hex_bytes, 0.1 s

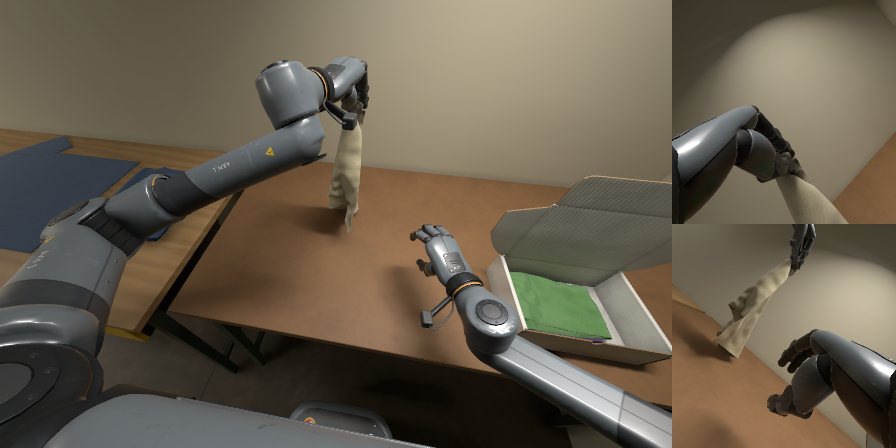R 203 486 341, -10 76 65, -12 -65 75, 45, tips 17 16 124, 26 77 125, 6 78 125, -15 78 121. L 52 219 530, 34 76 55, -39 65 -65, 0, tips 16 -34 124, 24 -49 124, 6 -52 127, -13 -48 121. Base. Head 9 49. Camera 626, 0 75 66, 100 0 0

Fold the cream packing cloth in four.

80D8028067E67F080386E8008008008008008008008008008008008007F77D773F8507F07FAFFF800800800800800800800800800800800800800800800800800
